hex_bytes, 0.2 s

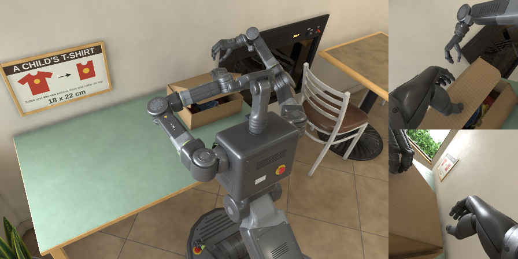R 168 929 1467, -41 91 0, -91 -41 -8, 22, tips 15 28 125, 21 66 125, 4 64 126, -12 64 122, -27 66 109. L 170 927 1247, -3 91 42, 9 42 -90, 62, tips 15 -8 124, 21 -86 126, 4 -86 125, -13 -87 122, -28 -88 109. Base. Camera 1157, 3 71 70, 100 -4 0

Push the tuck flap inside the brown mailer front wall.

79B94195192574F74BDAE7FE81A8018007E08008007D58008007D78008007DE80080080080080080080059F80380680D800800800800800800800800800800800800800800800
